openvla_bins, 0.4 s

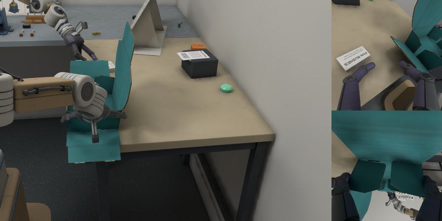R -213 25 1082, -15 21 97, -98 7 -17, 126, tips 0 -89 137, 0 88 138. L -285 -182 1400, 62 78 -6, -30 16 -94, 55, tips 0 37 146, 0 -35 147. Base. Camera 636, 5 -85 -52

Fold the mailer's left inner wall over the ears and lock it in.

128 128 128 128 128 128 255 128 128 128 128 128 128 157 116 95 129 98 128 112 128 128 128 128 128 128 128 128 128
